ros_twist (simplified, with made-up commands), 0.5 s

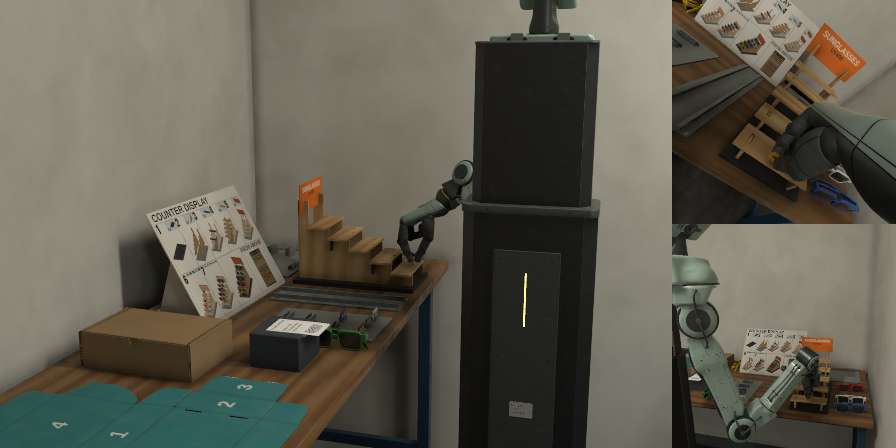R 372 343 81, 0 8 -100, 2 100 8, 0, tips 20 47 148, 31 63 150, 9 63 150, -13 51 68. Base. Camera -1828 -140 656, 93 30 -21, 30 -95 -1

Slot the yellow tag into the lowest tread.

twist: {linear: {x: 0.002, y: -0.002, z: -0.009}, angular: {x: 0.01, y: -0.02, z: 0.00}}
gripper: {position: 0.000}
thumb: {thumb_x: 0.000, thumb_y: 0.000, thumb_z: 0.000}
index: {index_x: 0.000, index_y: 0.000, index_z: 0.000}
middle: {middle_x: 0.000, middle_y: 0.000, middle_z: 0.000}
ring: {ring_x: 0.000, ring_y: 0.000, ring_z: 0.000}
cmd_vel: {linear: {x: 0.000, y: 0.000}, angular: {z: 0.000}}
